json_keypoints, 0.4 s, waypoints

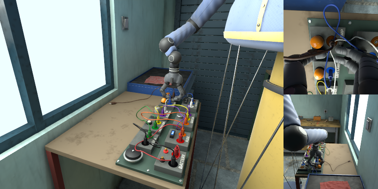R 303 -393 38, 0 0 -100, -87 49 0, 23, tips 0 -23 158, 15 22 160, -15 22 160. Base. Camera 600 581 453, -10 -93 -36, -99 10 1
{"arm": {"points": [303.2, -392.8, 157.6, 321.2, -403.3, 37.5, 283.9, -382.3, 37.6], "thumb": [0.0, -23.5, 158.0], "index": [15.2, 22.0, 159.6], "middle": [-15.2, 21.7, 160.1]}, "base": [0.0, 0.0, 0.000]}

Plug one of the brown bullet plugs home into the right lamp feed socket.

{"arm": {"points": [299.5, -393.0, 157.5, 313.6, -399.9, 37.5, 286.9, -385.1, 37.4], "thumb": [0.0, -17.8, 158.4], "index": [15.2, 14.3, 159.8], "middle": [-15.2, 14.0, 160.1]}}
